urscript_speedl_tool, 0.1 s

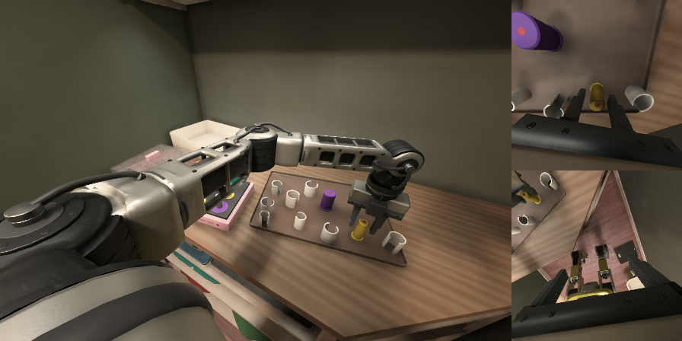R 283 165 23, 0 100 0, 72 0 -70, 110. L 289 382 301, 0 100 0, 86 0 -51, 41. Base. Head 44 34. Camera 435, 0 56 83, 100 0 0

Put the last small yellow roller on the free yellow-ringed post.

speedl(in_tool([0.000, 0.000, 0.000, 0.00, 0.00, 0.00]), a=5) # right
rq_move(0) # right
speedl(in_tool([0.000, 0.000, 0.000, 0.00, 0.00, 0.00]), a=5) # left
rq_move(207) # left
set_base([0.000, 0.000, 0.00])
set_head([0.00, 0.00])
